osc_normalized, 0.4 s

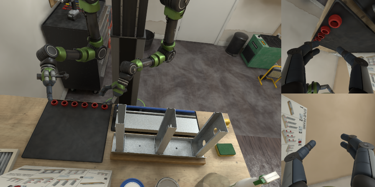R 526 -315 1257, 88 39 27, -36 17 92, 65, tips 0 -42 146, 12 41 147, -12 41 147. L 365 -134 1003, 14 -73 -67, 92 34 -18, 43, tips 0 31 145, 12 -30 147, -12 -30 147. Base. Camera 984 -19 1801, -64 10 -76, 4 99 10

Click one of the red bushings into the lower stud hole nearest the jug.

[0.000, 0.000, -0.107, 0.000, 0.000, 0.000, -0.05, 0.000, 0.000, 0.000, 0.000, 0.000, 0.000, 0.000, 0.000, 0.000, 0.005, 0.003, -0.103, 0.000, 0.000, 0.000, 0.31, 0.000, 0.000, 0.000, 0.000, 0.000, 0.000, 0.000, 0.000, 0.000, 0.000, 0.000, 0.000]
